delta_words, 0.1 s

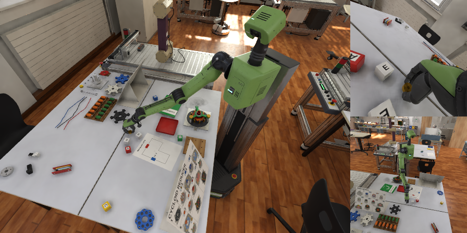R -307 1044 784, 0 100 0, -100 0 3, 23, tips 15 27 124, 24 65 126, 6 65 126, -10 40 61. Base. Camera 1789, 2 74 67, 100 -3 0

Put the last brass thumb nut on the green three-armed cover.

R right 19 up 25 cw 1 close 15t500508498i499495499m500496498r500500498 B500500500
